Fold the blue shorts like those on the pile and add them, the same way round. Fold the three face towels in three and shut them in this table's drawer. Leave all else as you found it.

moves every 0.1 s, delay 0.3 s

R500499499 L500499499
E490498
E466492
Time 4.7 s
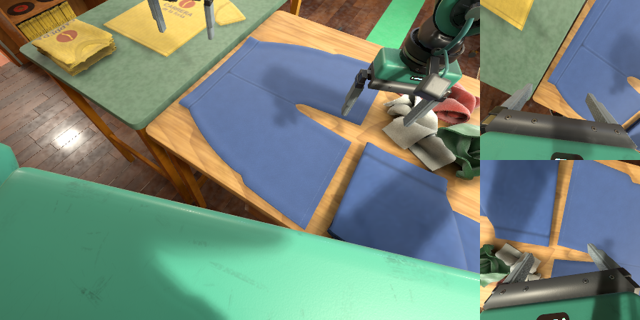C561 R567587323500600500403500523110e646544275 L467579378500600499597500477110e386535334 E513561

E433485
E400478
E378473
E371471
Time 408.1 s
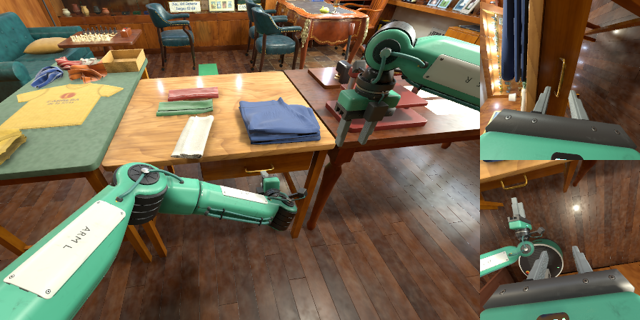C542 R566584358500600500599500514049e638545302 L520651388487534593505594466037e447587319 E492542

L499499501
L498501505
L498504511500500500497
L497506515
L496507517
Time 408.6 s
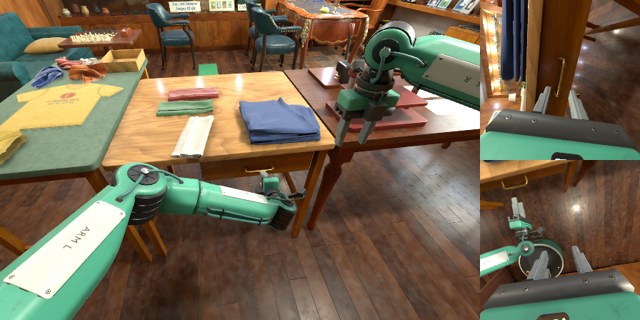C542 R566584358500600500599500514049e638545302 L519651390487534593505594466036e447587319 E492542

L496507518
L497506516500500500500
L498504512
L498503507
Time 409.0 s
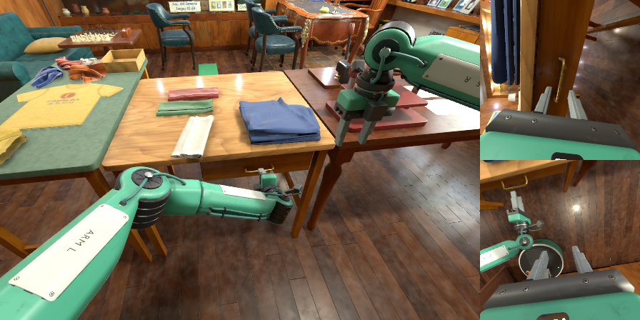C542 R566584358500600500599500514049e638545302 L518655397487534593505594466034e449589318 E492542

L498501503
L499499500
hold
hold
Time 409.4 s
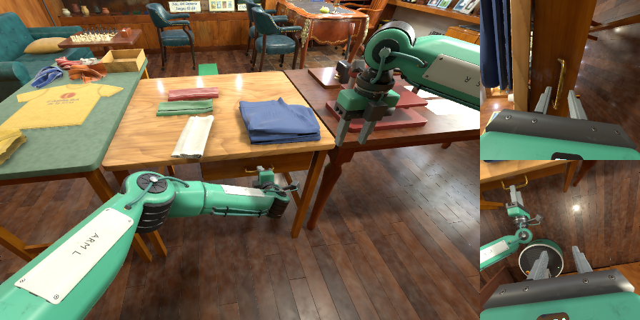C542 R566584358500600500599500514049e638545302 L518656401487534593505594466034e451591317 E492542

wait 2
L499499500
L499500502
L499501504
L499501504
L499500504
L499500504
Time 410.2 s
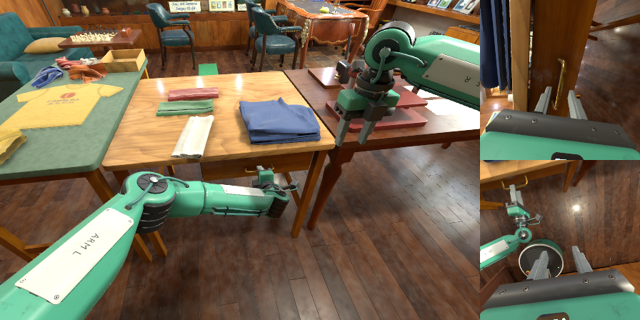C542 R566584358500600500599500514049e638545302 L518657402487534593505594466034e451591317 E492542

L499501504
L499501504501500500497
L499500505501500501497
L499500504
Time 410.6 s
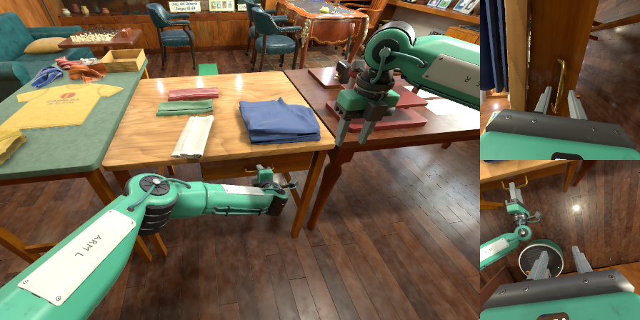C542 R566584358500600500599500514049e638545302 L517658404487534593505594466034e452592317 E492542

L498501504
L498501503
L499500502
hold
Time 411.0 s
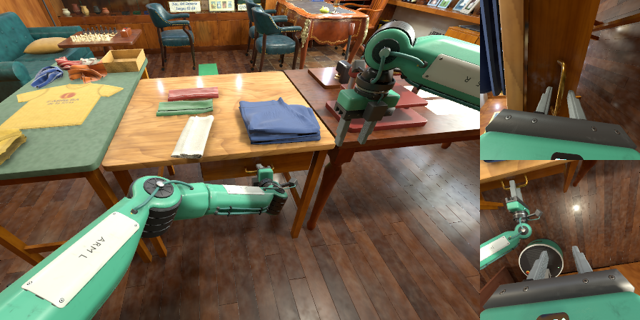C542 R566584358500600500599500514049e638545302 L517658407486534593504594467031e454593316 E492542

hold
hold
hold
hold
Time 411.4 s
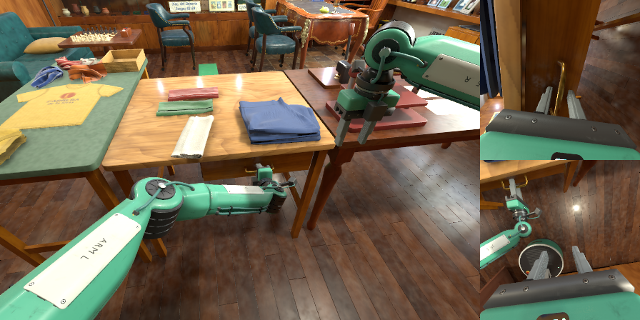C542 R566584358500600500599500514049e638545302 L517659408486534593504594467031e454594316 E492542

L499498498
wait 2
L500498499500500499487
L500498500
L499497500500500500500
hold
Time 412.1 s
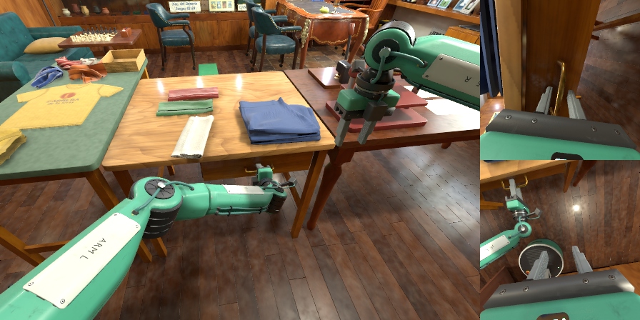C542 R566584358500600500599500514049e638545302 L517659407487534593504594466021e454593316 E492542

hold
L499499499500500500482
hold
hold
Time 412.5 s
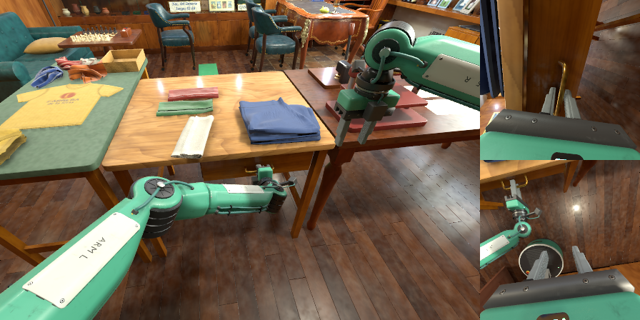C542 R566584358500600500599500514049e638545302 L517658408487534593504594466018e454593316 E492542

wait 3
L499498498
L500498496
L500498493
L501498490
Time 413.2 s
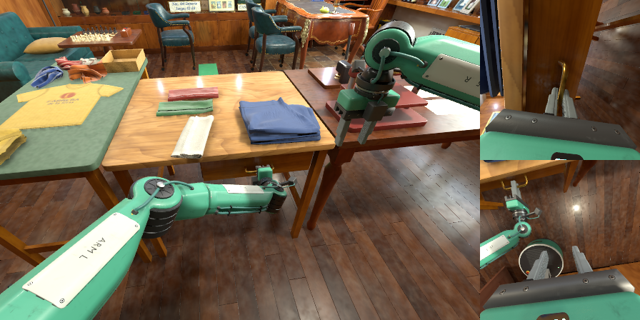C543 R566584358500600500599500514049e638545302 L517659407487534593505594466010e454593316 E492542

L501498486
L502498482
L502498479
L503498476
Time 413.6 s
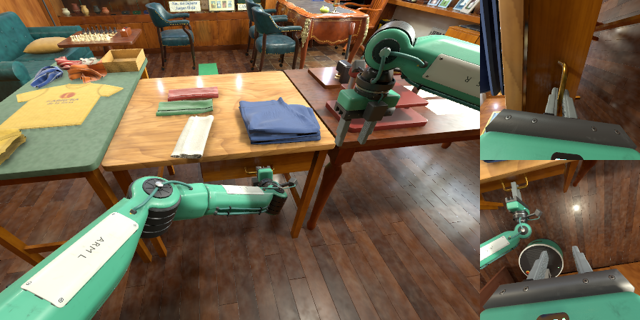C543 R566584358500600500599500514049e638545301 L517659405487534593505594466010e453593316 E492542

L503499473
L503499470
L503499469
L503499469
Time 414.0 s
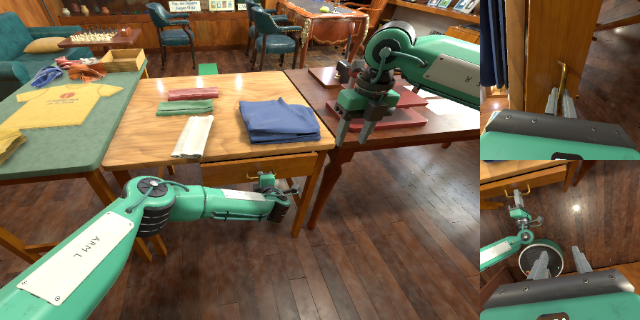C543 R566584358500600500599500514049e638545301 L519658396487534593505594466010e450594316 E492542

L503499468
L503500468
L503500470
L503500472
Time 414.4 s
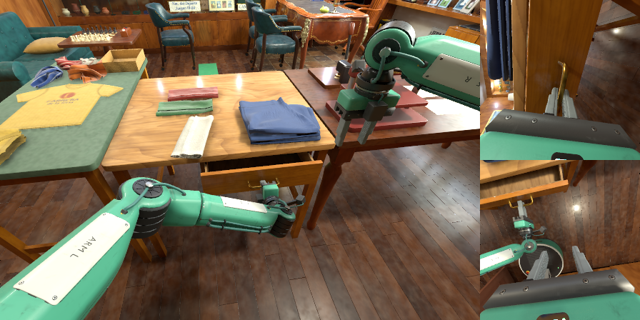C543 R566584358500600500599500514049e638545301 L521658383487534593506594467010e447595316 E492542

L502500474
L501500478
L501500484
hold
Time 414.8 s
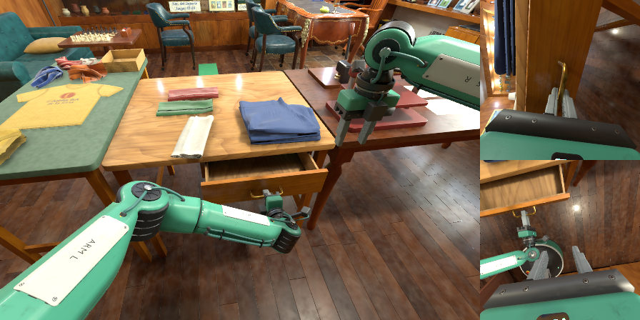C543 R566584358500600500599500514049e638545301 L522658373487534593506594467010e447597315 E492542

hold
hold
L499500495
L499500492
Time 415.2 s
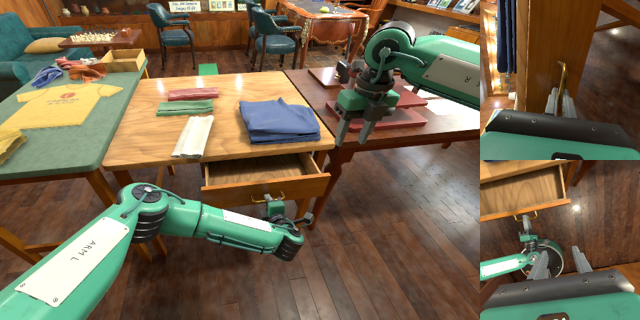C543 R566584358500600500599500514049e638545302 L523658371487534593506594467010e447597315 E492542

L500500487
L501500482
L501500478
L502500476
L502501475
L502501475
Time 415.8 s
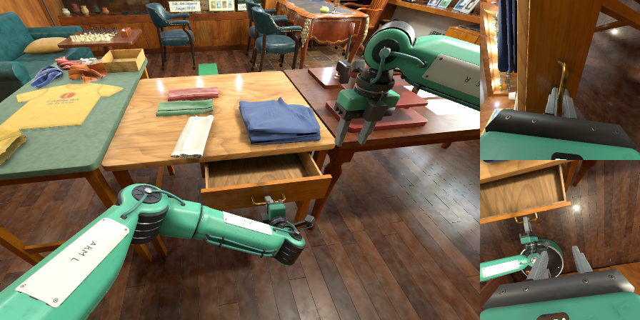C543 R566584358500600500599500514049e638545301 L523658367487534593506594467010e447599315 E492542

L501501477
L501501480
L500501483
L500501488
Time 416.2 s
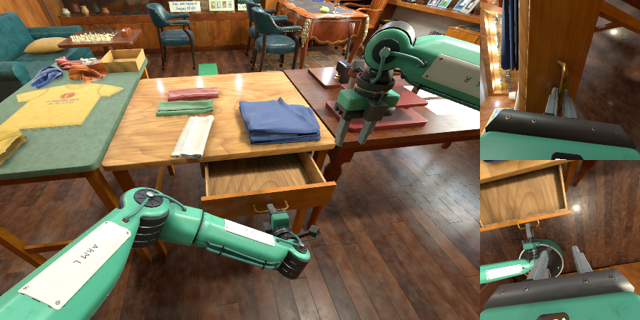C543 R566584358500600500599500514049e638545302 L524658358487534593506594467010e447601314 E492542

hold
hold
hold
L499501493
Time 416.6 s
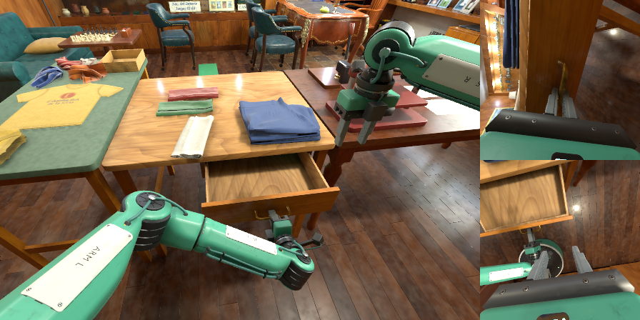C542 R566584358500600500599500514049e638545302 L525658354487534593506594467010e448602313 E492542

L499501491
L499501489
L499501489
L499501489
L499501489
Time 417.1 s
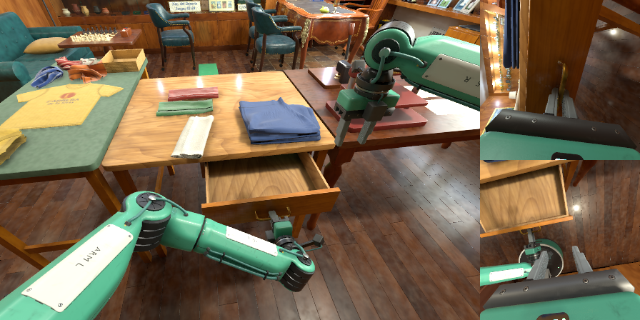C543 R566584358500600500599500514049e638545302 L525658353487533593506594467010e448602313 E492542

L499501489
L499501489
L499501489
L499501490
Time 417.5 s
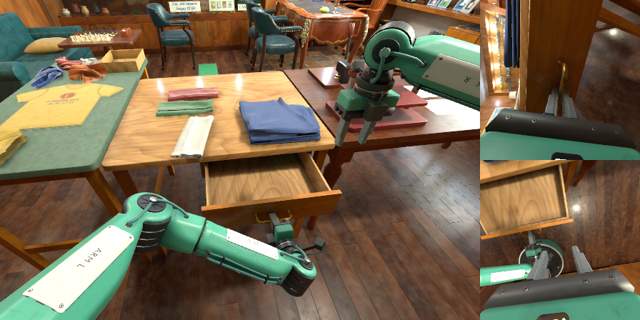C543 R566584358500600500599500514049e638545302 L525658350487533593506594467010e448603313 E492542

L499501490
L499501489
L499501489
L499501489
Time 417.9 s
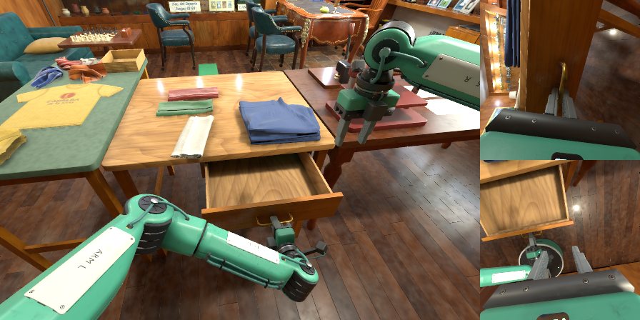C543 R566584358500600500599500514049e638545302 L526658348487533593506594467010e449604312 E492542

L499501489
L499501489
L499501489
L499501489499500501500
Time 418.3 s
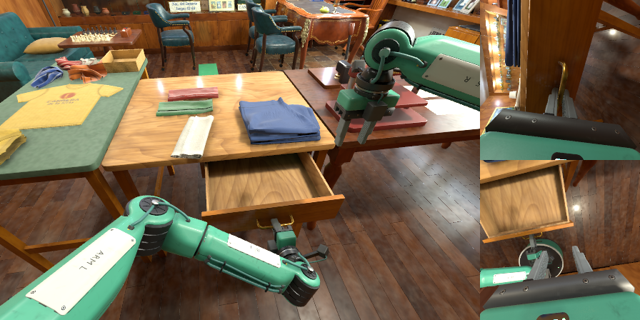C543 R566584358500600500599500514049e638545302 L526658346487533593506594467010e449604312 E492542

L499501490
L499501490
L499501489
L500501488
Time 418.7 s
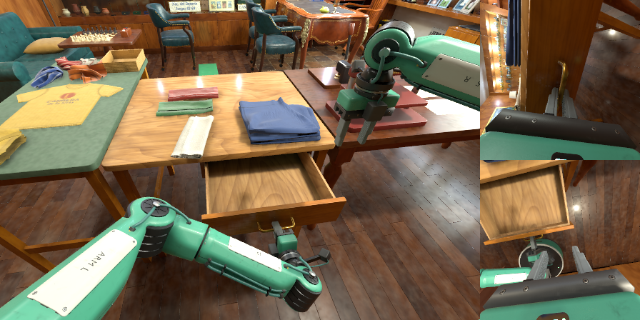C543 R566584358500600500599500514049e638545302 L527658343487533593506594467010e450605311 E492542

L499501489
L499501489
L499501489
L499501489
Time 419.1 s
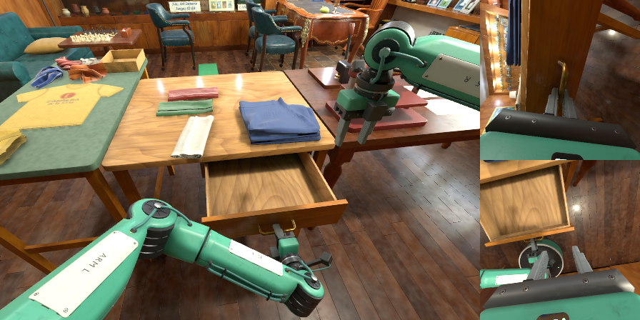C542 R566584358500600500599500514049e638545302 L527658341487533593506594467010e450606311 E492542

L499501490
L499501490
L499501489
L499502489
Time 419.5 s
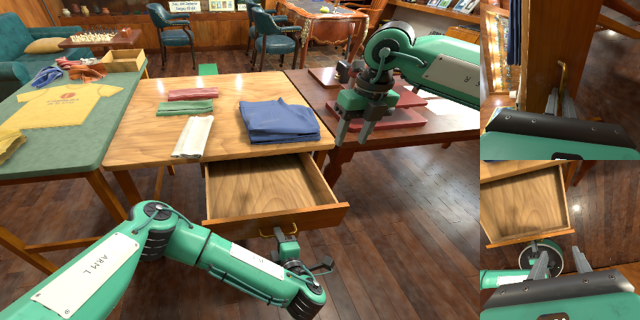C542 R566584358500600500599500514049e638545302 L527658338487533593506594467010e451607310 E492542

L499502489
L499502489
L500502487
L499499499500500500500
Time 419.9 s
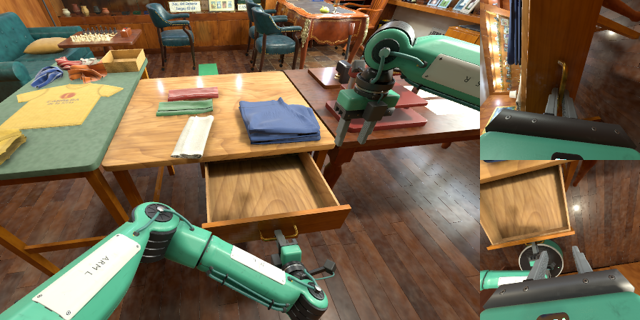C542 R566584358500600500599500514049e638545302 L528658336487533593506594467010e451607310 E492542

hold
hold
hold
hold
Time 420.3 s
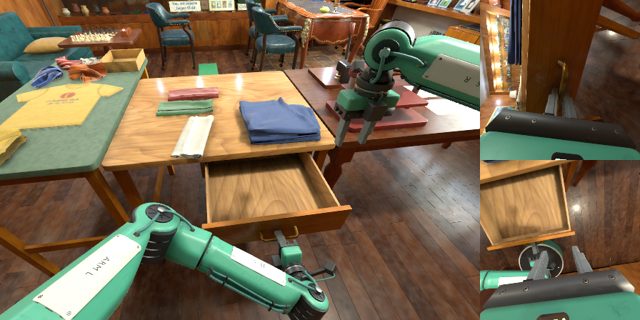C542 R566584358500600500599500514049e638545302 L528658336487533593506594467010e451608310 E492542

L499499498500500500524
hold
hold
hold
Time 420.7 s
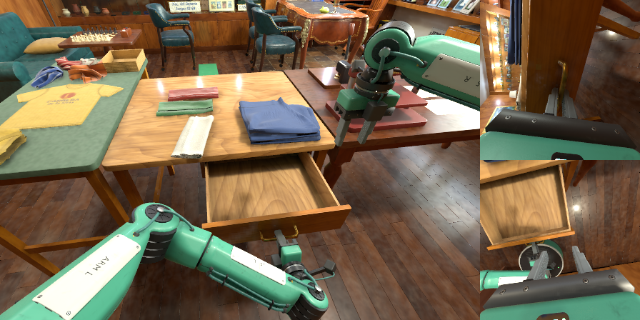C542 R566584358500600500599500514049e638545302 L528658336487533593506594467012e451608310 E492542

hold
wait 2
R499498499500499500500 L501498491e500508495
R499498499500497500500 L503496483500500500503e499515491
R497498499500493500500 L503490478498500500500e500511494
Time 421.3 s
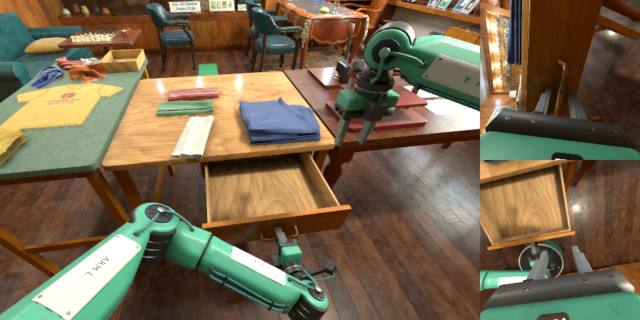C542 R566584358500600500599500514049e638545302 L528658336487533593506594467034e451608310 E492542

R496499501500489500500 L501482479496500499500
R494500505500487500500 L498473485493500499500
R493501507501486500500 L495468492491500499500
R493501508501487500500 L494468496491500499500e492479513
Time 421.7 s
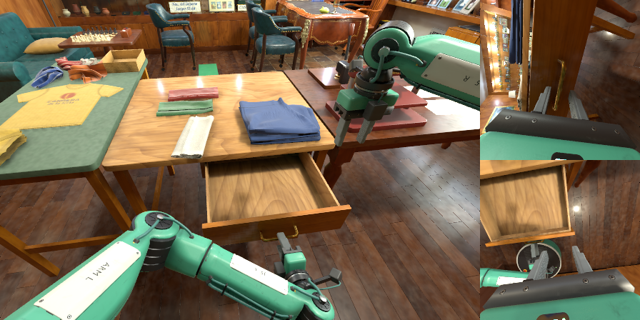C542 R565583359500600500597500526049e638545303 L529652328487538592506593463037e451611308 E492542

R493500509500490500500 L493470497492500499500e501452523
R493500509500491500500 L492472498493500499503e501448523
R491502510501488500500 L490474499491500499500e490468514
R489502512501486500497 L485475500488500499500
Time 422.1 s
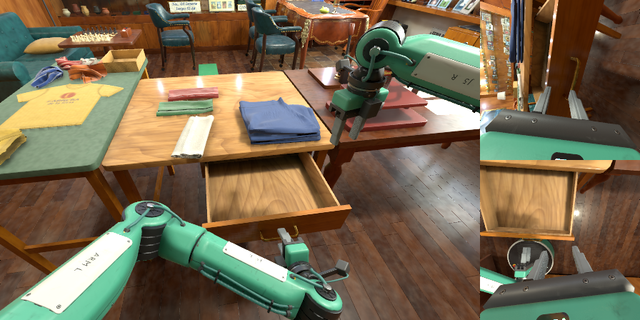C542 R563584362500600500591500541049e635545306 L527641326488549587507587452037e449600314 E492542

R486502514501485500500 L478475504487499498500
R484503515501484499500 L473477509488499498500e465479508
R482503515501485499500 L471479512489499498500e464464510
R482503515501487500500 L470480513490500498500e462454509
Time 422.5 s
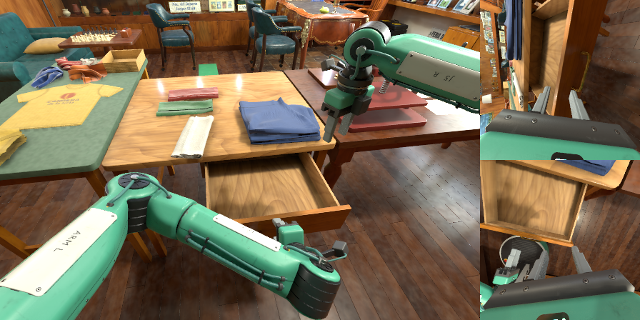C542 R558585368500600501581500558046e631545311 L520630327489562577509578438040e440591319 E492542

R482504515501488500500 L469481514490500498500e460454505
R482504515501489500500 L469482515490499499500e460467500
R481504515501489500500 L468483516490499499500e459481495
R481504515501489500500 L468484516491500498500
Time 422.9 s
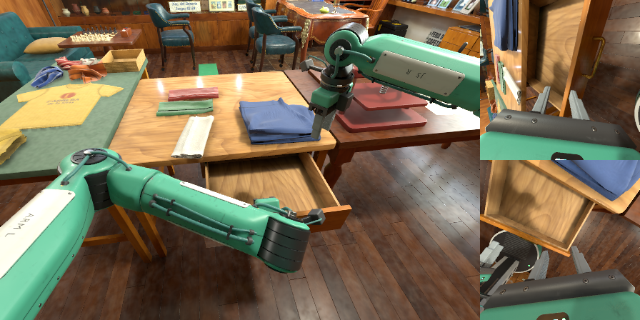C542 R550588376500600502566499575046e624545317 L506621333491575565511566426040e424573322 E492542

R480504515501489500500 L468485517491500498500
R480504515501489500500 L469486518491499499503
R480504514501488500500 L470486520491499498500
R479505514501488500500 L470488521490500498500
